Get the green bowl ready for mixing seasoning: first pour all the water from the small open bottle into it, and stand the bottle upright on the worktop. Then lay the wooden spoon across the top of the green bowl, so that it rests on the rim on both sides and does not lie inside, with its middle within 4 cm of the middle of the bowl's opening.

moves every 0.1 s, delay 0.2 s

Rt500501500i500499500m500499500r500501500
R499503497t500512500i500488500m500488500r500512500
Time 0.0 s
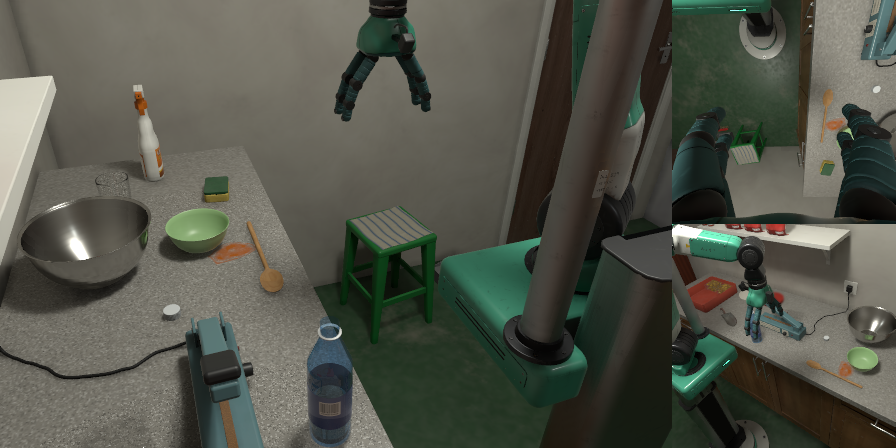C532 R521579472500600500406500466126t518426647i518574647m482574647r482426647e582505429

R498507493
R495515484498500500500t500510499i500490499m500490499r500510499
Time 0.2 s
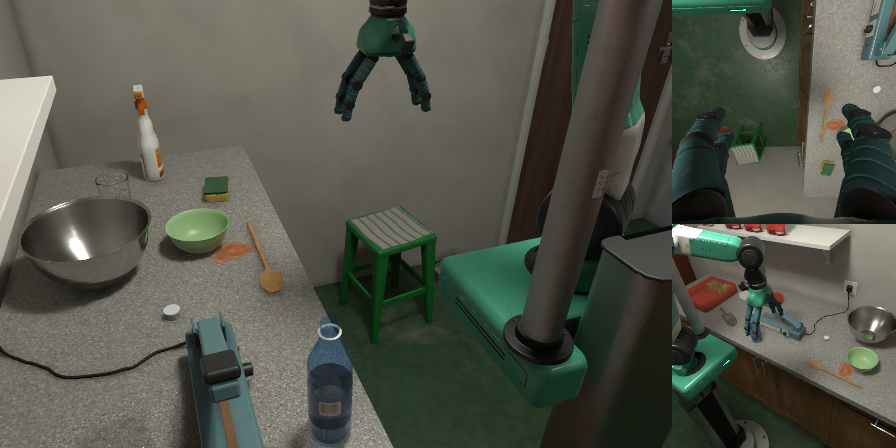C532 R521579472500600500406500466126t518427647i518573647m482573647r482427647e582505429

R492524475496501499500t500501501i500496501m500496501r500504501
R489533468491502499500t500511502i500482502m500482502r500518502
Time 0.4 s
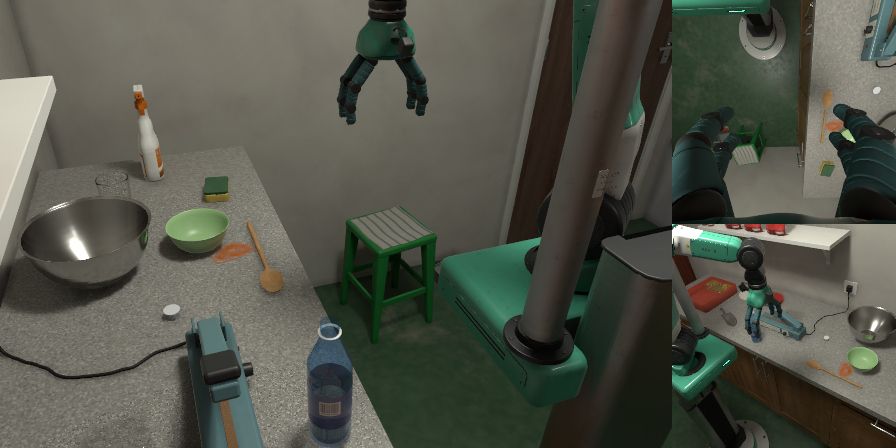C532 R520581470500600500406500466109t518437647i518562647m482562647r482438647e582505429

R488538463486503498500t500499500i500499500m500499500r500501500
R487541460480504497500t500500499
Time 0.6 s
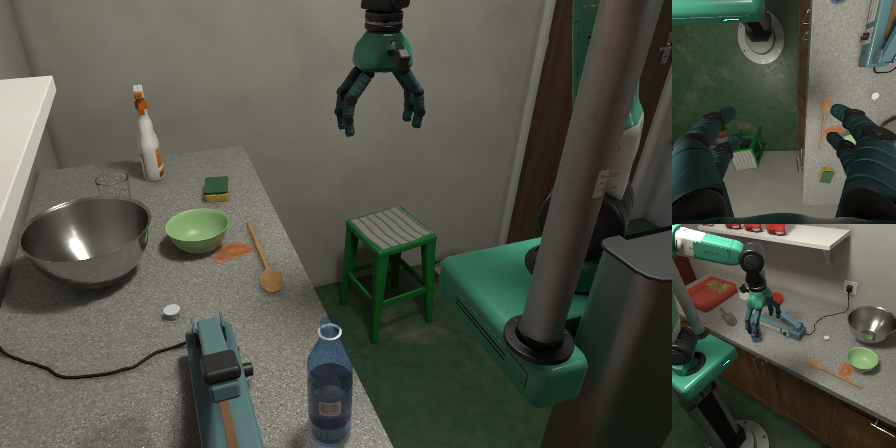C532 R519586465501600497406500467106t518438647i518560647m482560647r482440647e582505429

R486541461476505496500i500508498m500508498r500492498
R486543460473506496500
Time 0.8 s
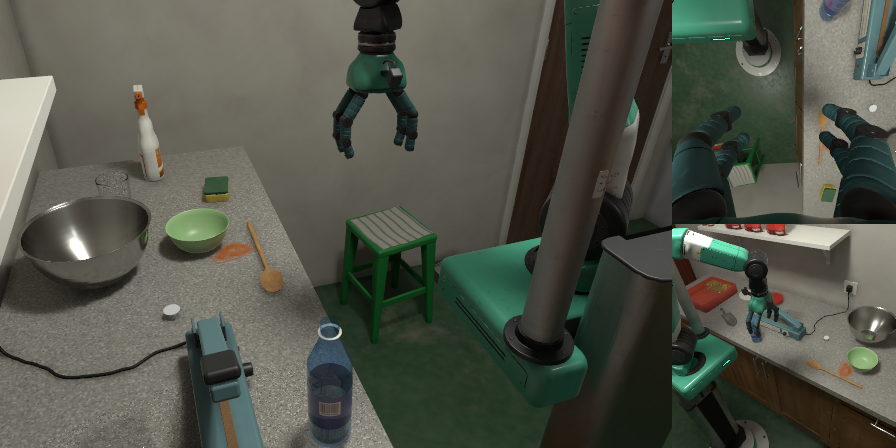C532 R517593457502599487405498469096t518442648i518554648m482554648r482446648e578505430

R486543461472506496500
R487543461472506496500
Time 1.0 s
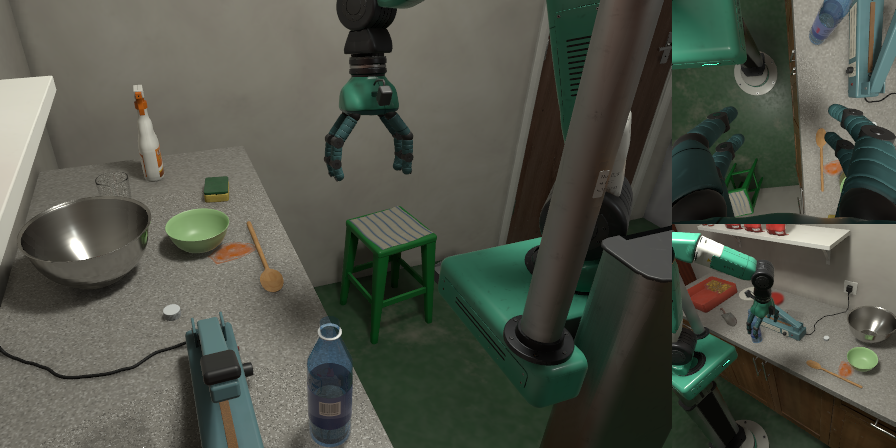C532 R514601449504596471404496473103t518440647i518559647m482559647r482441647e572507433

R487543461472506496500
R486544460472506496500
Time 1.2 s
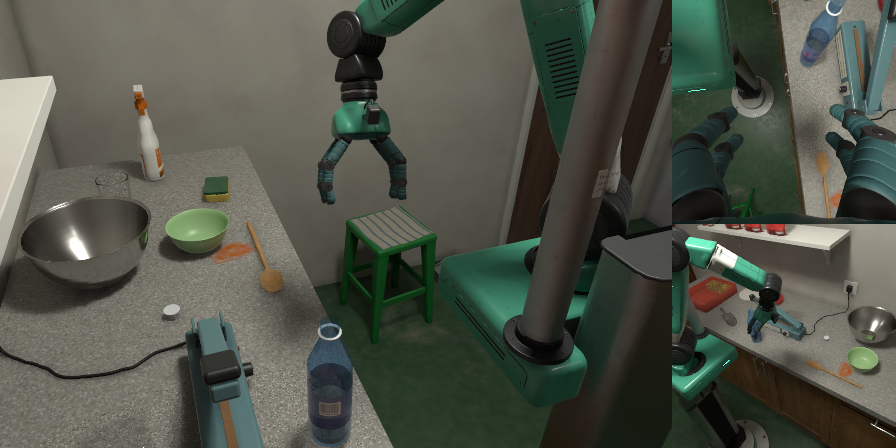C532 R512609441506589455403495478103t518440647i518560647m482560647r482440647e565510438

R486544459472506496500
R486544459472506496500
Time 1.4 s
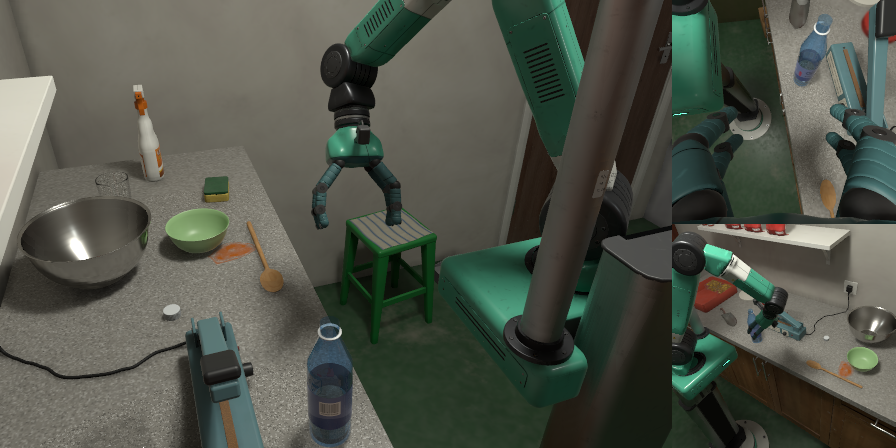C532 R509617433506579439402494482104t518440647i518560647m482560647r482440647e556514443

R487544460472506497500
R487544460472506497500
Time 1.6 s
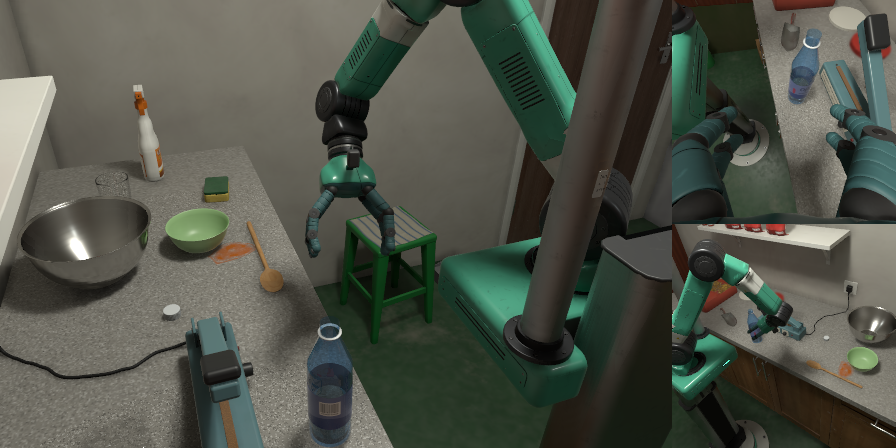C532 R507625425506567426401495487104t518440647i518560647m482560647r482440647e546521448

R487543461472506496500
R488541462475506496500
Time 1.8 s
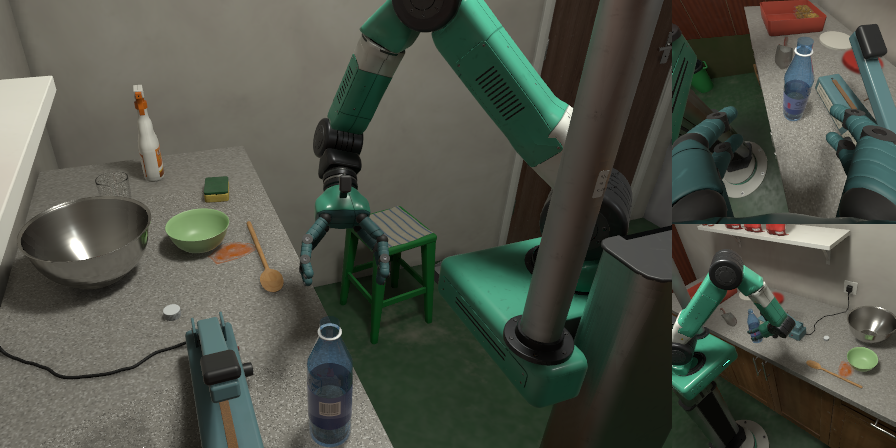C532 R504633417505552415400495491104t518440647i518560647m482560647r482440647e535530453

R489539464478505497500
R492532470484504498500
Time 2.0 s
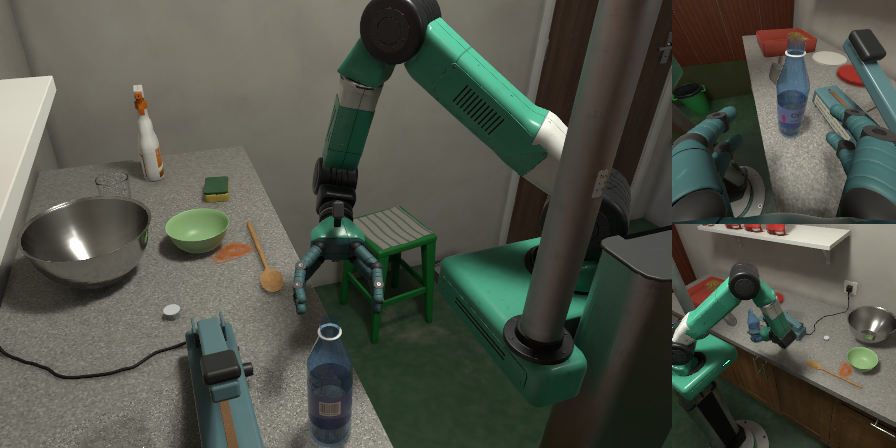C532 R502640409503536407400498496104t518440647i518560647m482560647r482440647e525543456

R495522478490503499500
R498511488
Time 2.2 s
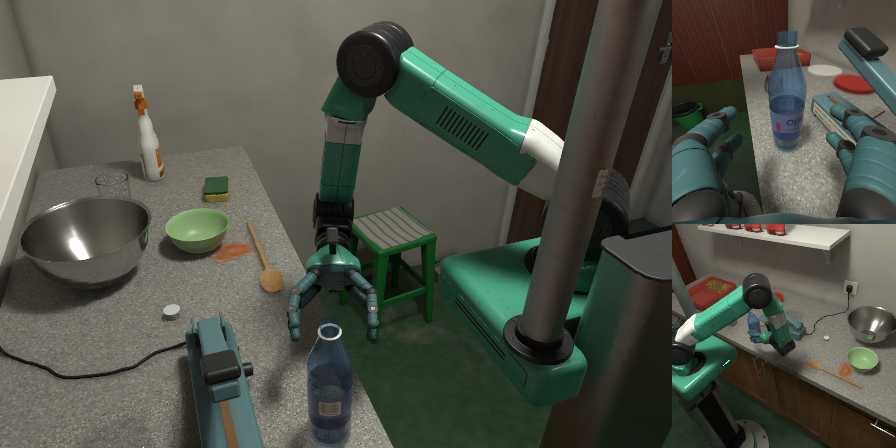C532 R500647403501523403400500499104t518440647i518560647m482560647r482440647e516555457

hold
hold
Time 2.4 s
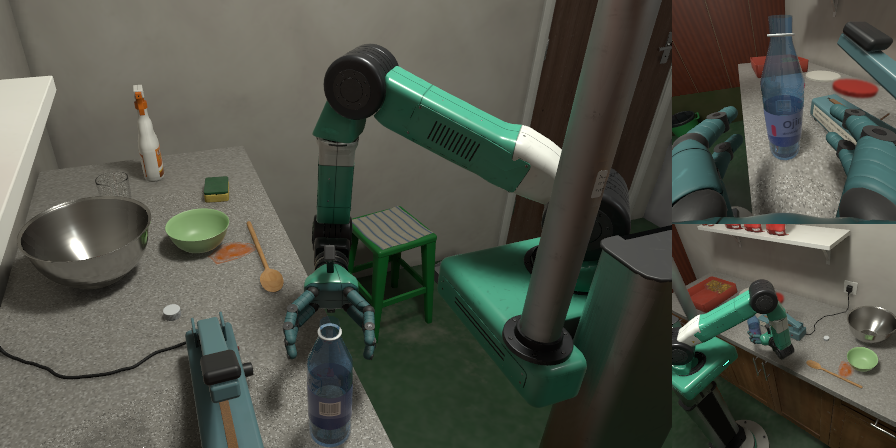C532 R499650399500518402400500500104t518440647i518560647m482560647r482440647e511564456

hold
R500502495t500506500i500495500m500495500r500505500
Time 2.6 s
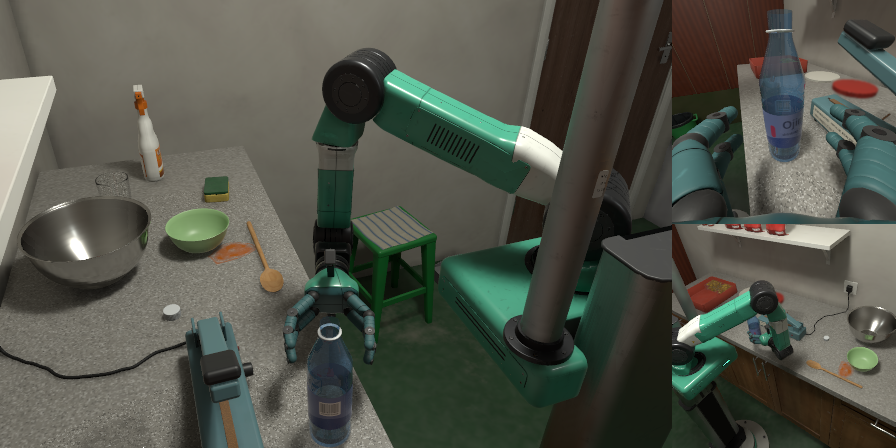C532 R499651398499518402400500501104t518440647i518560647m482560647r482440647e510565455

R500504488
R500507479499500500500i500495500m500495500r500505500
R500508473i500495500m500495500r500505500
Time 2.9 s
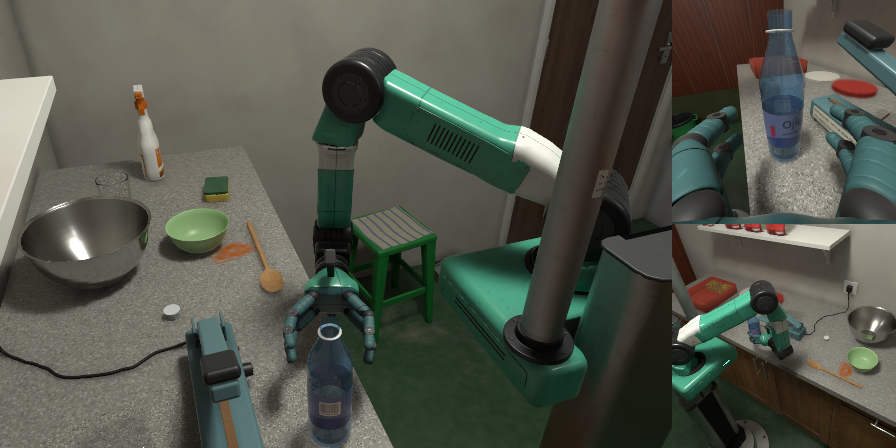C532 R499651398499518402400500501102t518441647i518559646m482559646r482441646e510565455

R500507473i500495500m500495500r500505500
R500505478t500501499i500495500m500495500r500505500
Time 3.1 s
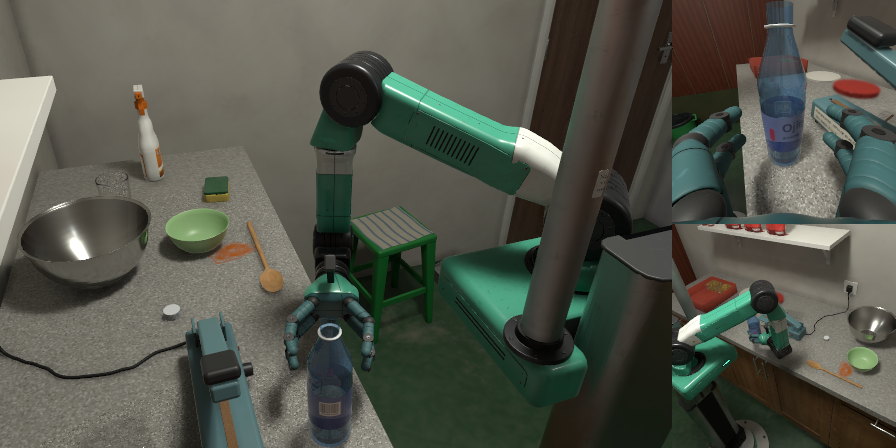C532 R499652394499517402400500501094t518446647i518555646m482555646r482445646e509566453

R500503485t500503499i500495500m500495500r500505500
R500502491t500504500i500495500m500495500r500506500
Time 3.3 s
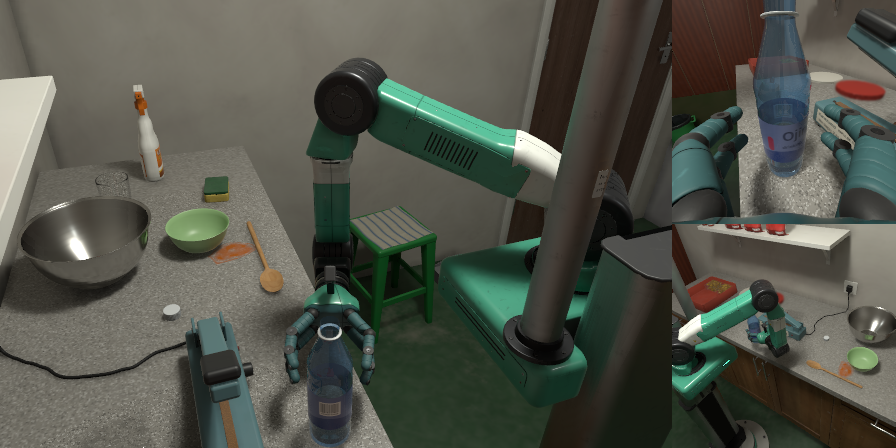C532 R499654389499517401400500501090t518446647i518552646m482552646r482448646e507568448

Rt500504500i500495500m500495500r500505500
Rt500504500i500495500m500495500r500505500
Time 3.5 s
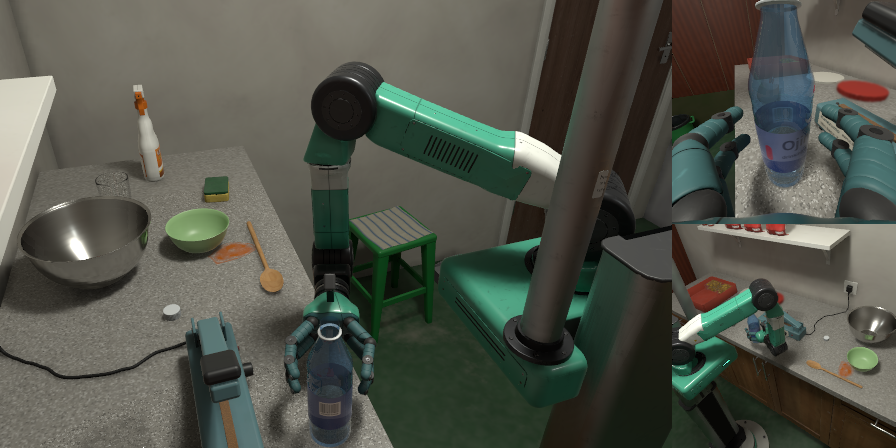C532 R499654386499517401400500501086t518447646i518550646m482550646r482450646e506569446

Rt500504500i500495500m500495500r500505500
Rt500504500i500495500m500495500r500505500
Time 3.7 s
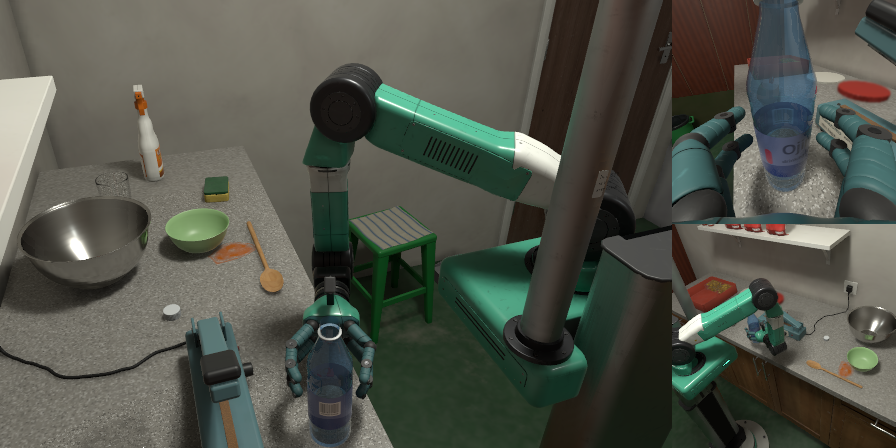C532 R499655385499517401400500501081t518450646i518547646m482547646r482454646e505569445

Rt500504500i500495500m500495500r500505500
Rt500504500i500495500m500495500r500505500
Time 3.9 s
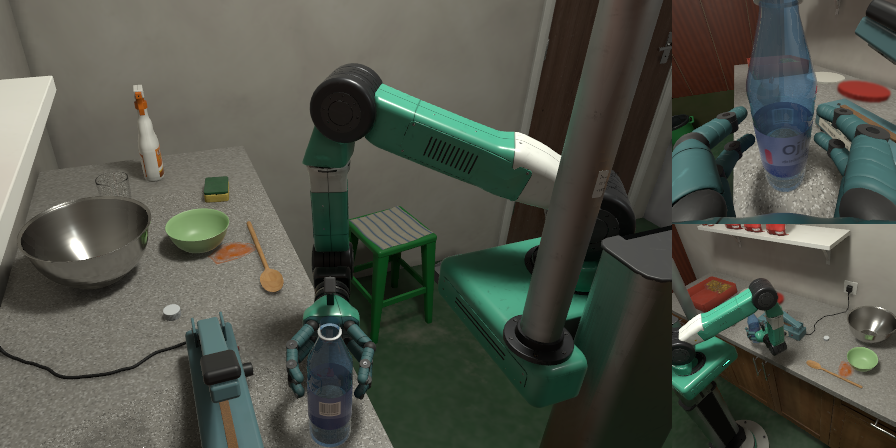C532 R499655385499517401400500501076t518452646i518544646m482544646r482456646e505569445

Rt500505500i500495500m500495500r500505500
Rt500505500i500495500m500495500r500501500
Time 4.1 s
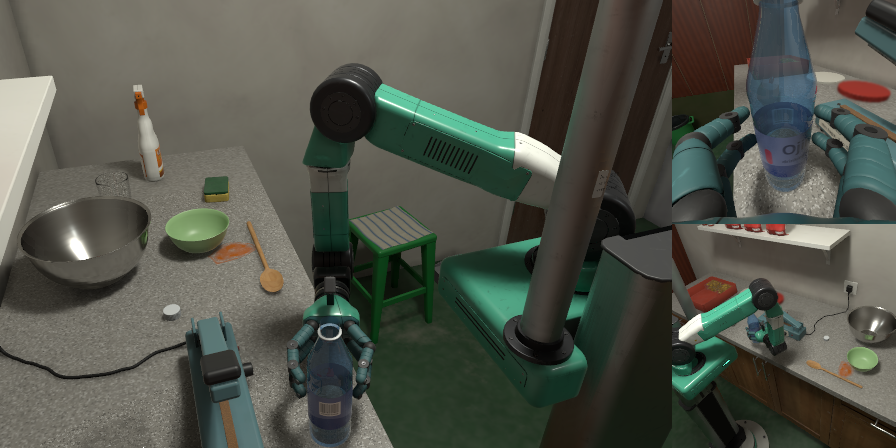C532 R499655385499517401400500501070t518455646i518541646m482541646r482459646e506569445

Rt500505500i500499500m500499500
Rt500505500m500501500
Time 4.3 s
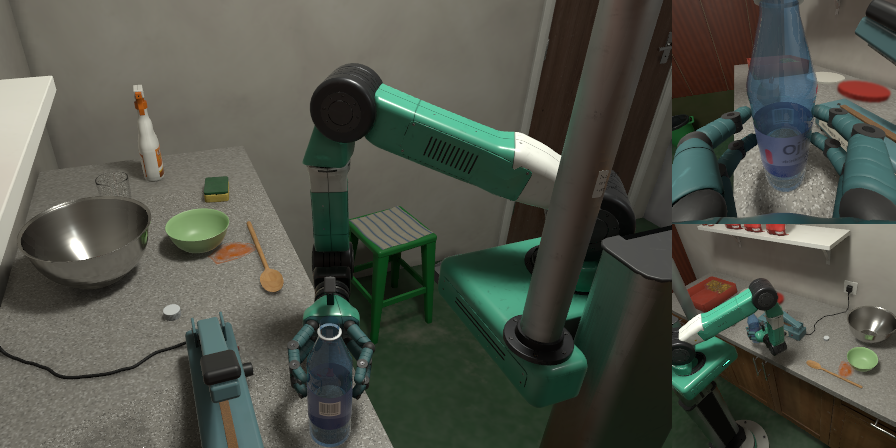C532 R499655385499517401400500501065t518457646i518539646m482539646r482461646e506569445

Rt500503500i500496500m500496500r500504500
Rt500509499i500485498m500484498r500515498
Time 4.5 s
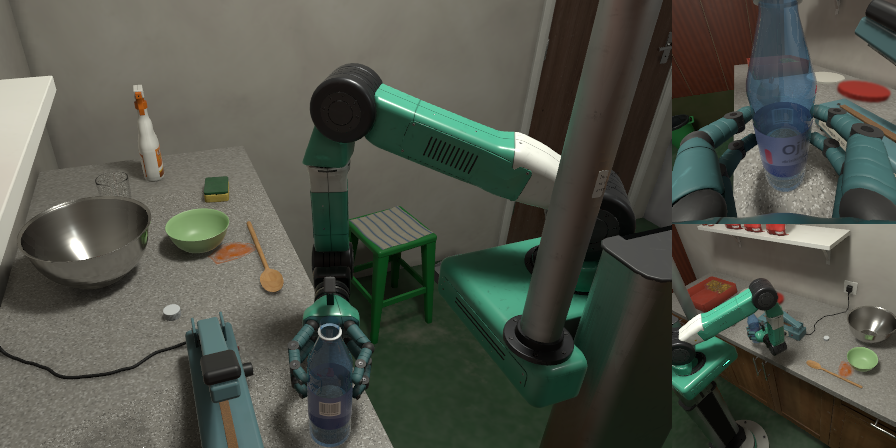C532 R499655385499517401400500501061t518460646i518538647m482538647r482460646e506569445

Rt500515497i500475494m500474494r500524495
Rt500518496i500472493m500473493r500527494
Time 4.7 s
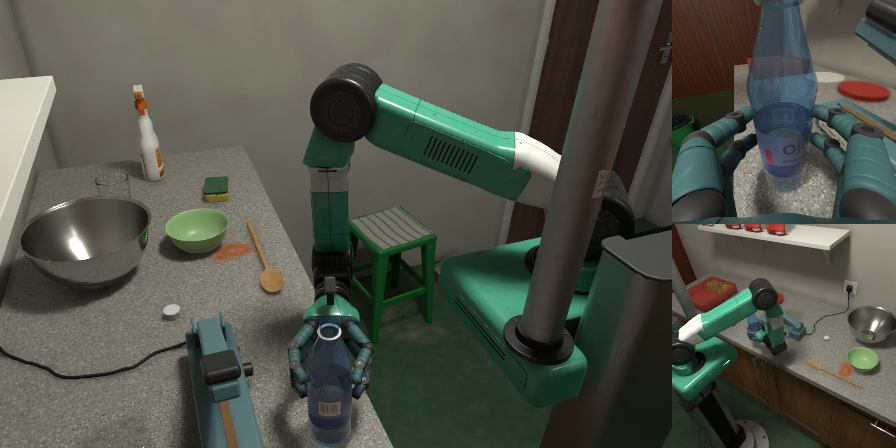C532 R499655385499517401400500501061t518461647i518538647m482538647r482461646e506569445

Ri500474493
R501499500i500476494
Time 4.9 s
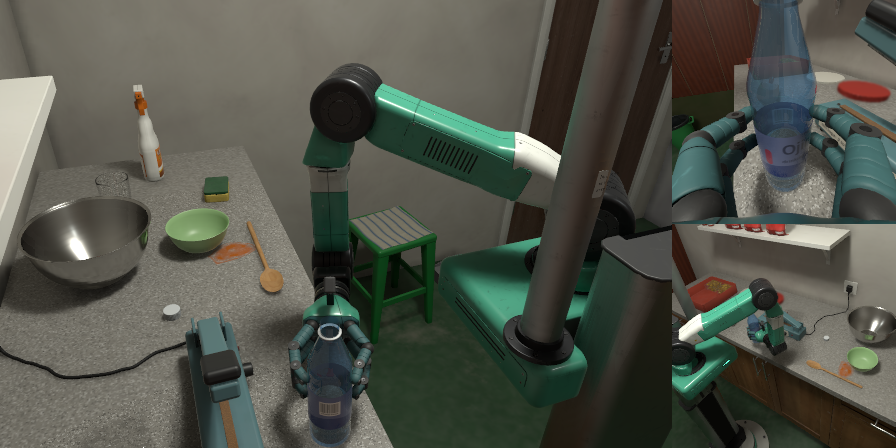C532 R499655385499517401400500501057t518462646i518535646m482536646r482462646e506569445

R501497500m500476494
R500493502
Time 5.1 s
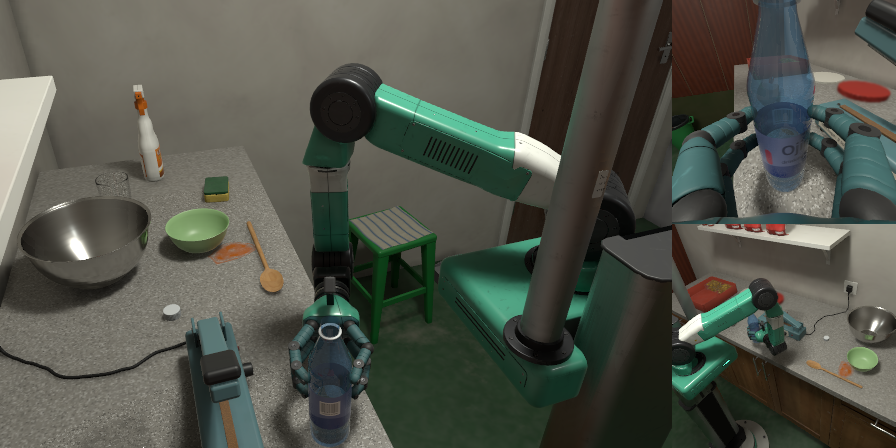C532 R499655385499517401400500501055t518463646i518534646m482534646r482464646e506569445

R498488505
R495484514500501500500
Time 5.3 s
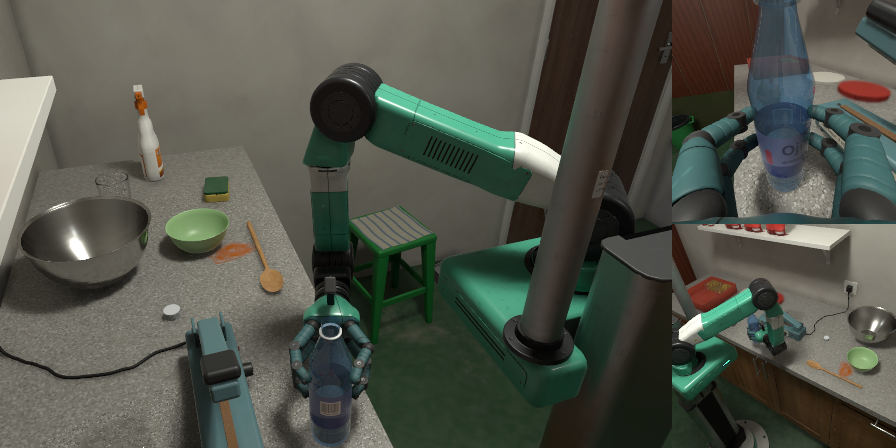C532 R499654385499517401400500501055t518463646i518534646m482534646r482464646e506568445

R491481527500502500500
R486482540500506500500
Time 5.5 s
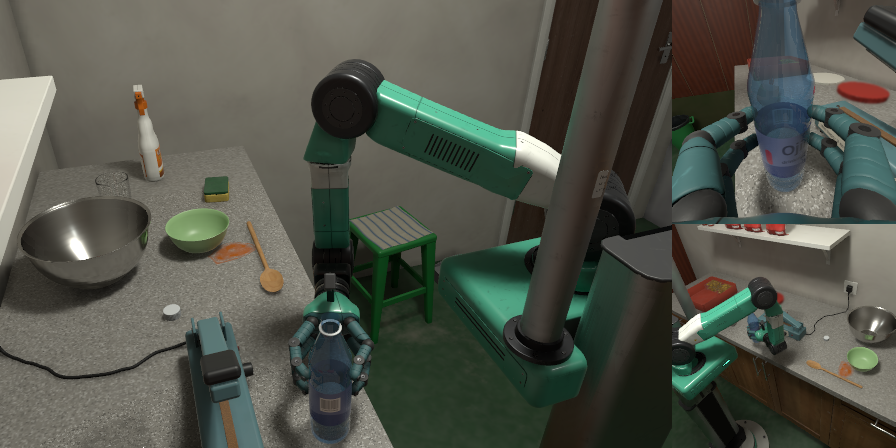C532 R499652385499517401400500501055t518463646i518534646m482534646r482464646e506567445

R483485549500510500500
R482489552499514500500
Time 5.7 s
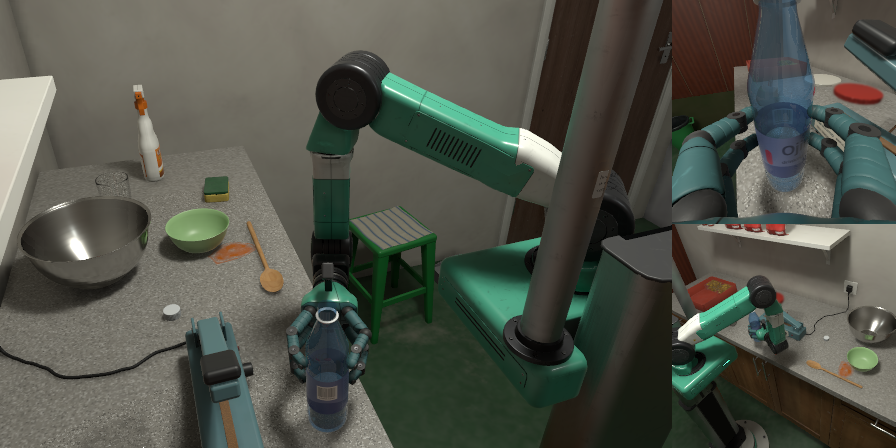C532 R497649389498517402400500502055t518463646i518534646m482534646r482464646e509563448

R481492554497517499500
R481495553494519497500
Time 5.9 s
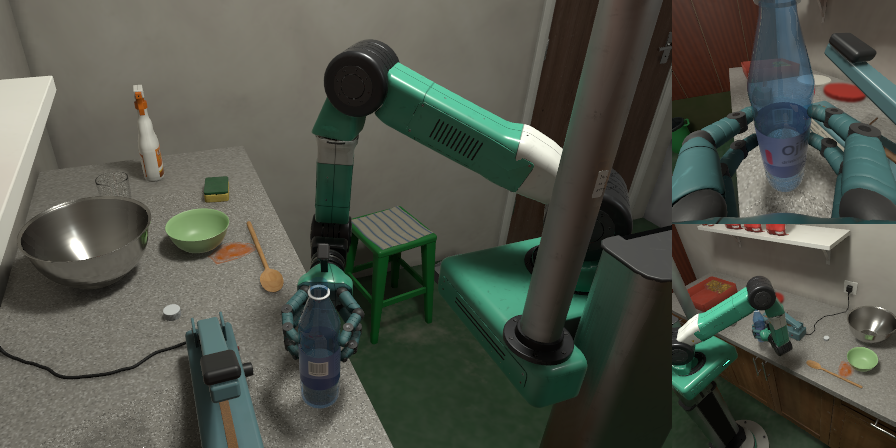C532 R494646398492517402400500508055t518463646i518534646m482534646r482464646e512561454

R480498553491520496500
R479499552489520494500
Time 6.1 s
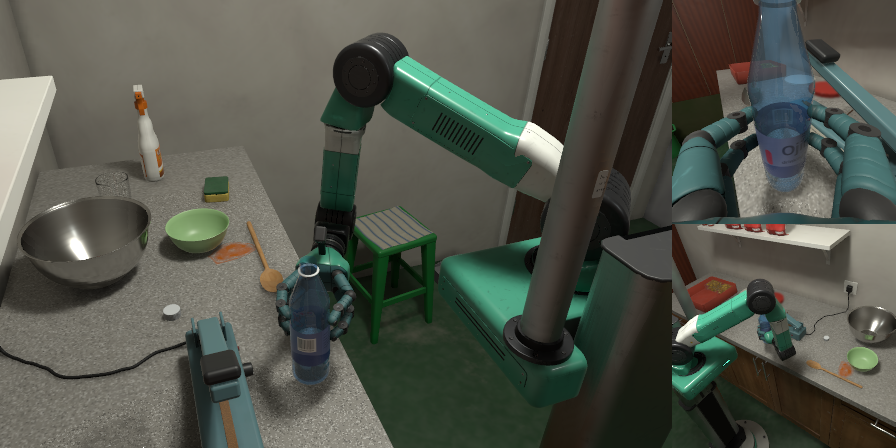C532 R490644408482516403402501518055t518463646i518534646m482534646r482464646e516560462

R478500550487520493500
R477500549486519492500
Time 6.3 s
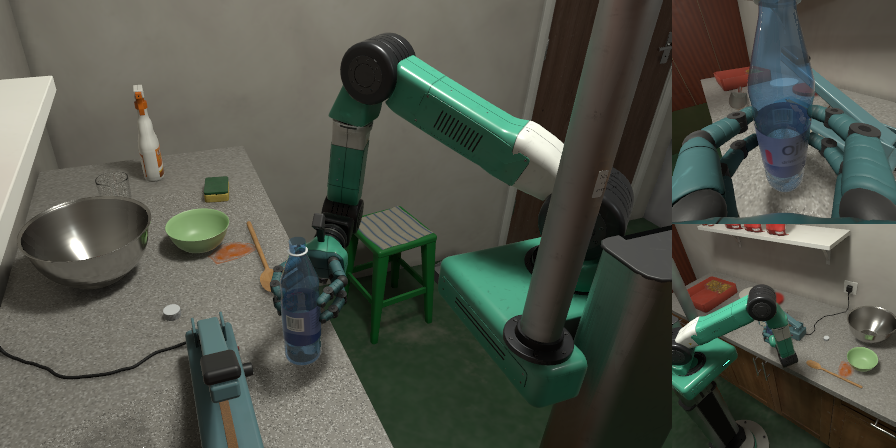C532 R486644418470512405405505531055t518463646i518534646m482534646r482464646e519563469

R477500547486519491500
R476501545487518490500
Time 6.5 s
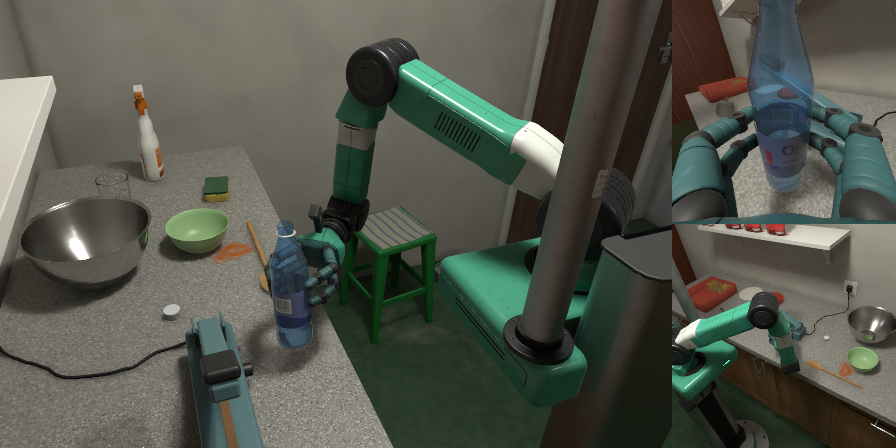C532 R481644428459506409410512542055t518463646i518534646m482534646r482464646e521566475

R475501542487518489500
R474501540487518488500
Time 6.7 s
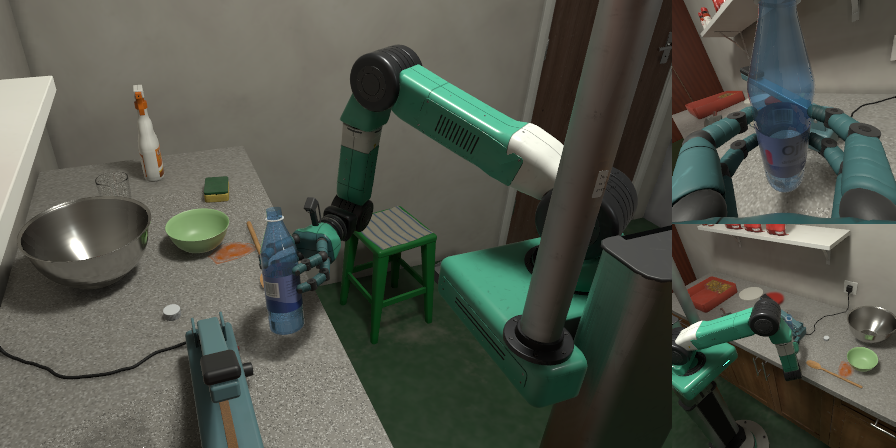C532 R477644437448501415416521551055t518463646i518534646m482534646r482464646e523570480

R472501539487518487500
R471502536487517486500
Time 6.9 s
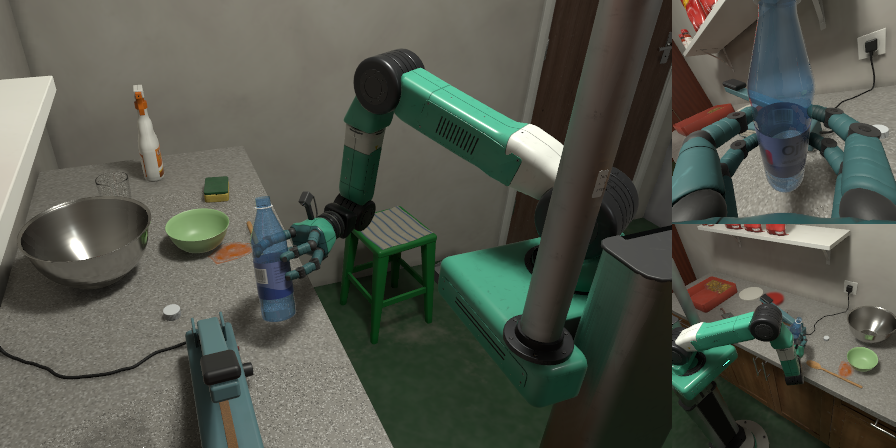C532 R472644446439498421425531558055t518463646i518534646m482534646r482464646e525572483

R469503534487517485500
R467504532488516484500
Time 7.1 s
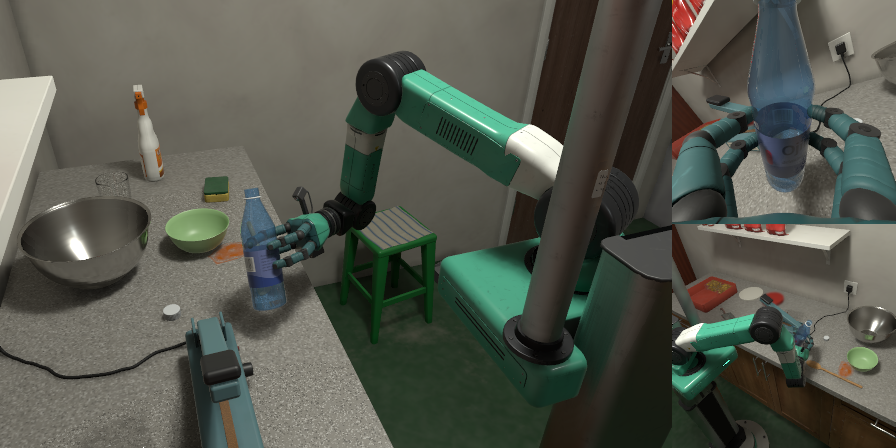C532 R466644453430497429435542563055t518463646i518534646m482534646r482464646e526573484

R465504531488515484500
R461505530488513485500
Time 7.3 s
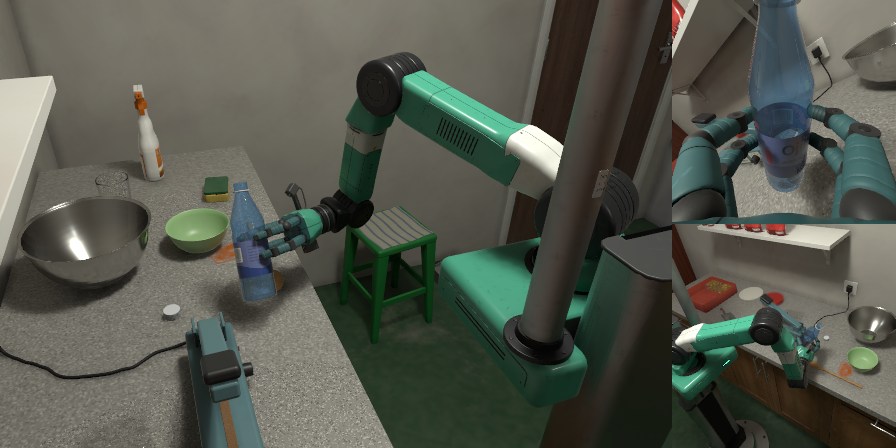C532 R460645460422498437446554565055t518463646i518534646m482534646r482464646e526573484

R457507529489511486500
R457509525492508488500
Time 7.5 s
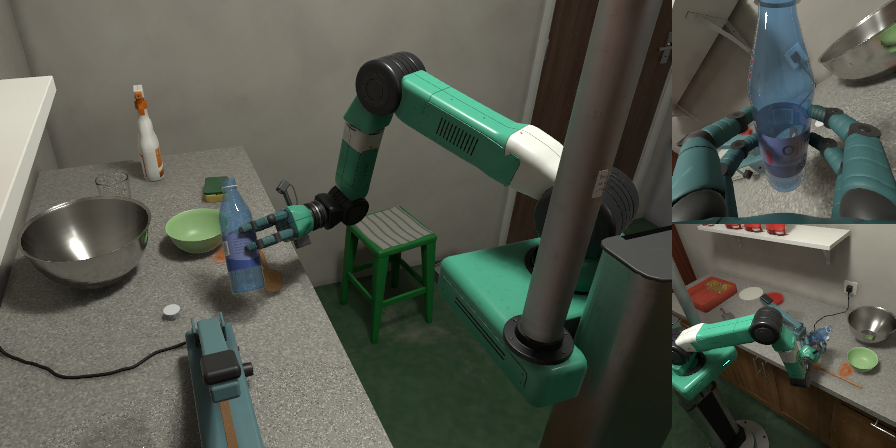C532 R454646466417502444458563565055t518463646i518534646m482534646r482464646e525573484

R460509521495506492500
R469508515497503496500
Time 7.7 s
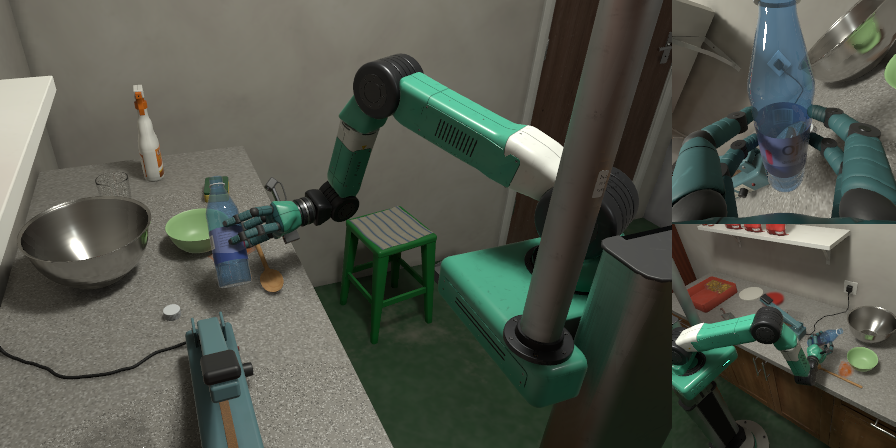C532 R446647472413506450469572563055t518463646i518534646m482534646r482464646e524574483

R479506509499502498500
R488503505
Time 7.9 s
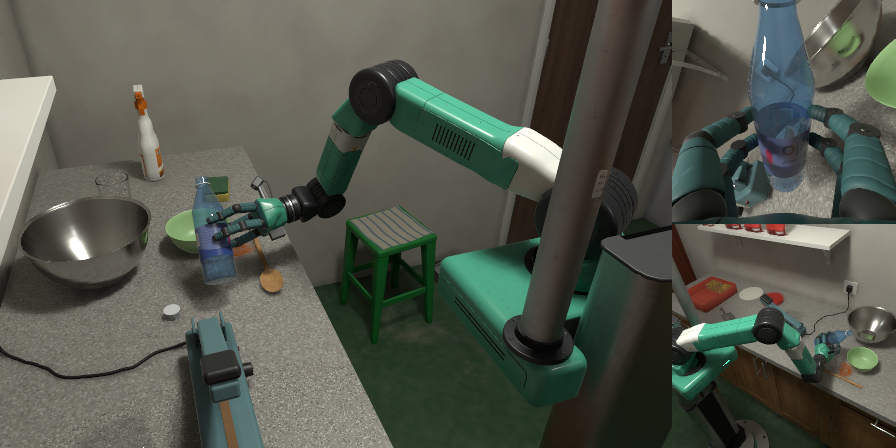C532 R438649477412510453476576561055t518463646i518534646m482534646r482464646e522577482

hold
R499500500
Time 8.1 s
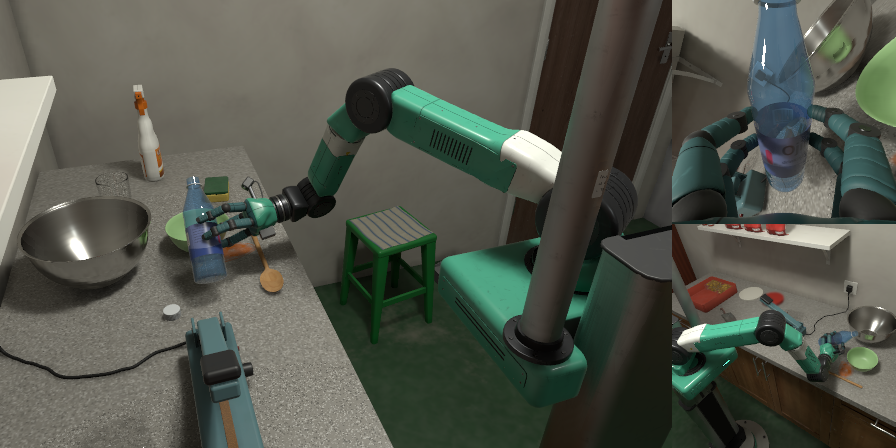C532 R433650479412510454478577560055t518463646i518534646m482534646r482464646e521581481

hold
hold
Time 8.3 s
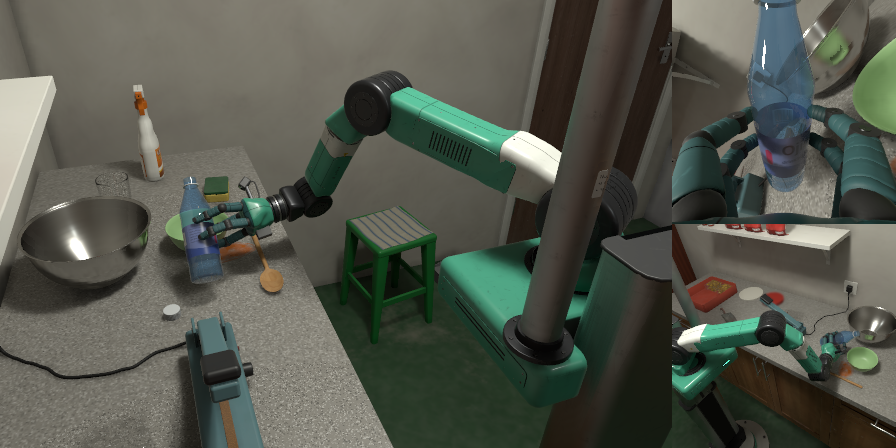C532 R432650479411511455479577560055t518463646i518534646m482534646r482464646e520581481

R500501499497500499500
R501502498493500498500
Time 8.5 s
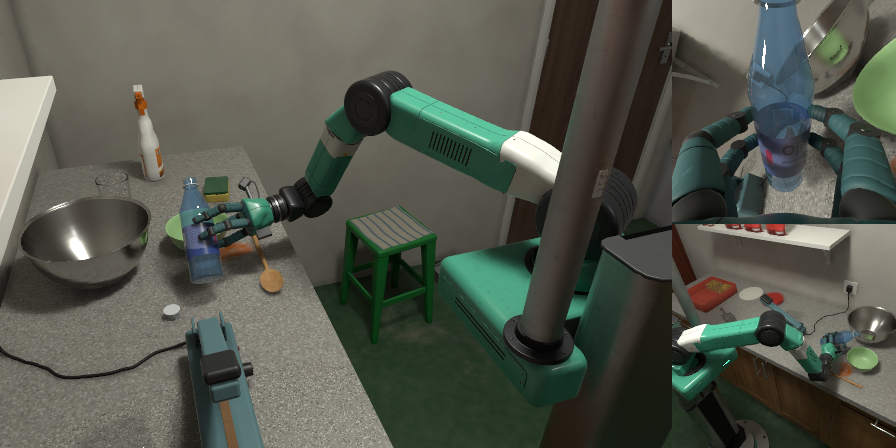C532 R432651479411511455479577560055t518463646i518534646m482534646r482464646e520581481

R502505497487500496500
R502506496483500494500
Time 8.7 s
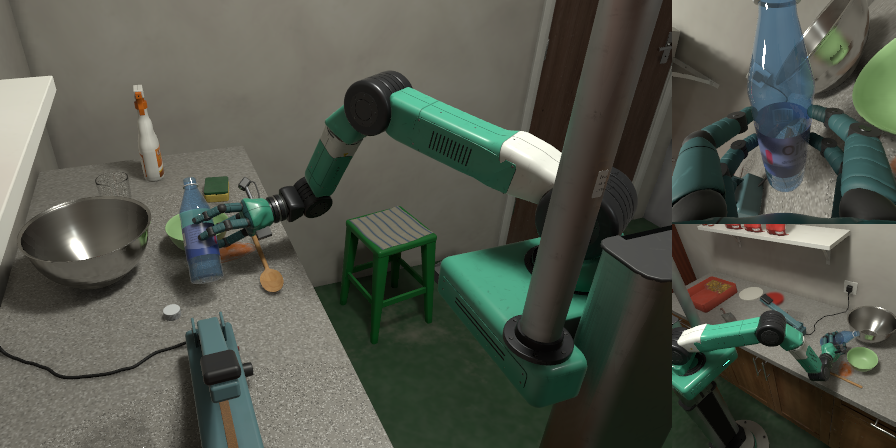C532 R432651479411511455479577560055t518463646i518534646m482534646r482464646e520581481

R502507495481500493500
R502505495481499493500
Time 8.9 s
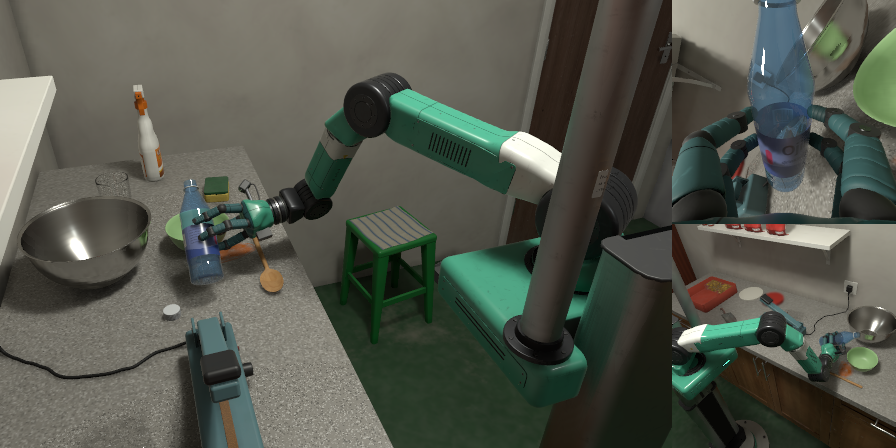C532 R432651479412510454481582554055t518463646i518534646m482534646r482464646e520582481

R502504496481500494500
R502502497483500494500
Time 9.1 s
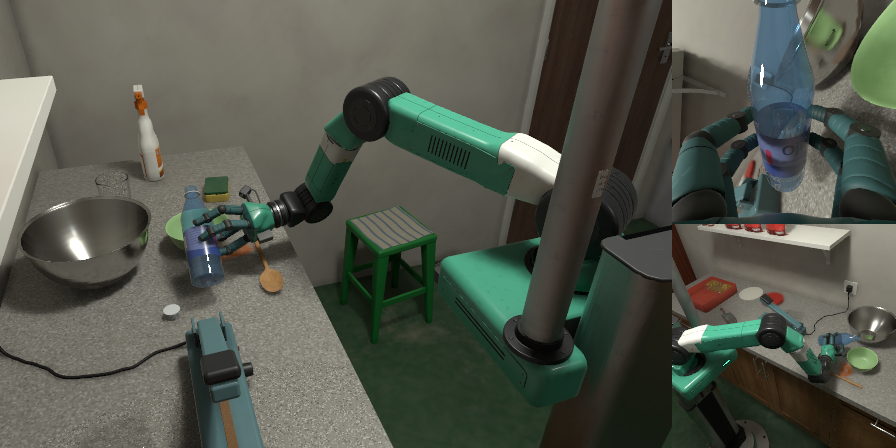C532 R432653478412508453485589544055t518463646i518534646m482534646r482464646e520584481

R501500498485500495500
R501499498488500496500
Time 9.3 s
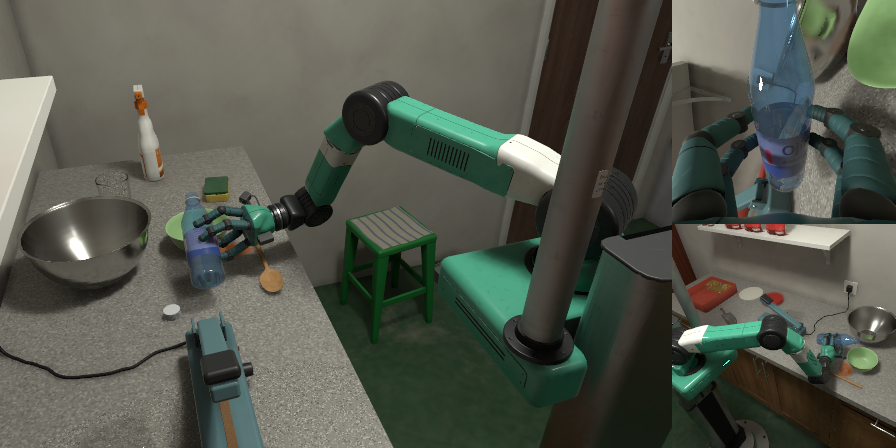C532 R433654477413506452489594532055t518463646i518534646m482534646r482464646e519586482

R501499499490500497500
R501498500491500497500
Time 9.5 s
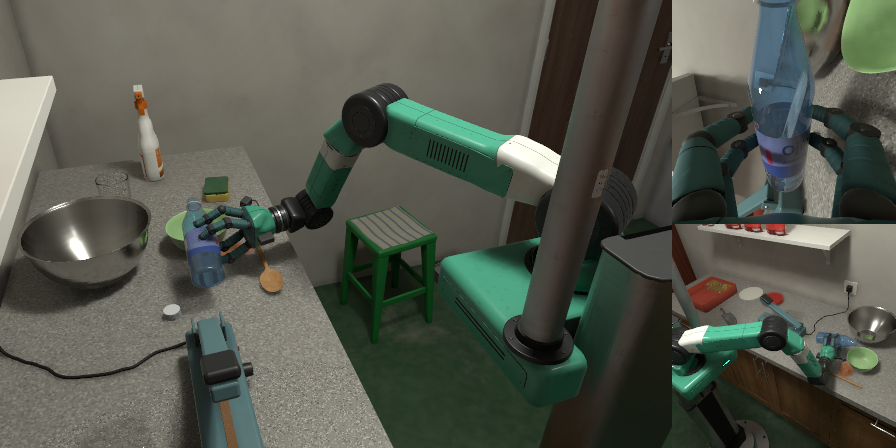C532 R433654476413504451492597523055t518463646i518534646m482534646r482464646e519587482

R500497500493500498500
R500497500494500498500t500519496i500473493m500473493r500527493
